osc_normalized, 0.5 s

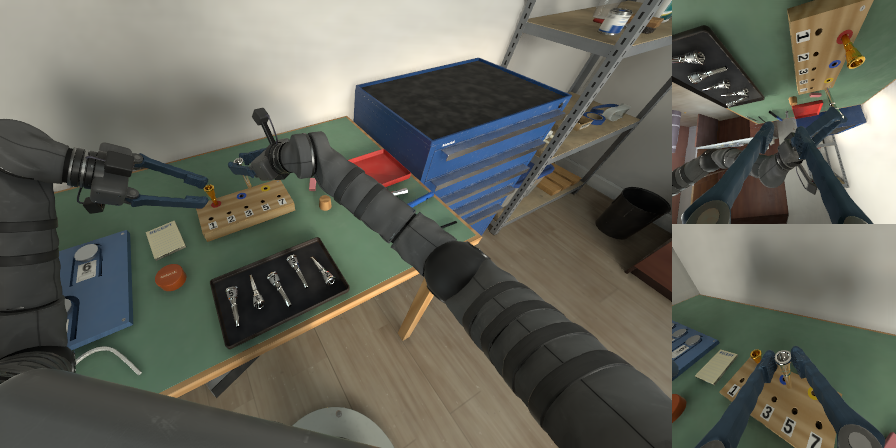R 606 358 157, 33 84 -43, 94 -33 7, 23. L 454 371 195, 46 -67 -58, 89 37 28, 32. Camera 96 15 574, 64 12 -75, 19 -98 0

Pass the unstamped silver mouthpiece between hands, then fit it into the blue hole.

[0.025, 0.115, -0.189, 0.041, 0.071, -0.154, 0.99, 0.003, -0.001, 0.003, 0.001, -0.004, 0.112, 0.48]
